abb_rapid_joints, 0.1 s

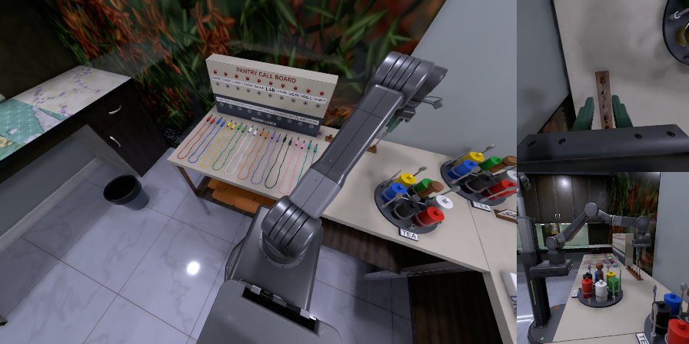R joints 21 64 35 0 82 68, 705 -313 159, 0 0 -100, -100 -2 0, 28. Torso joints 469. Base. Camera -101 25 699, 53 21 -82, 37 -93 0
MoveAbsJ [20.6,63.5,34.8,0.0,81.6,68.5], vmax, fine, tool0;
g_MoveTo 28.2;
Set_torso [468.6];
Set_base [0.0,0.0,0.0];

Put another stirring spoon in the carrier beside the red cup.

MoveAbsJ [20.6,65.4,37.2,-0.1,77.4,68.5], vmax, fine, tool0;
Set_base [-0.1,0.0,0.0];
